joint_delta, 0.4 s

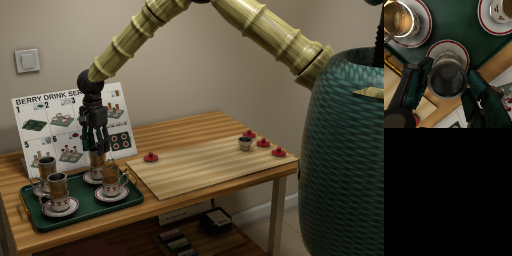R joints 128 8 1 84 -9 -44 -69, 863 -303 144, 1 0 -100, 94 -35 1, 56. Torso joints 635. Base. Camera 269 997 809, 18 -90 -39, -98 -19 0

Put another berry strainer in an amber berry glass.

R497500499500502502504518 B500500500
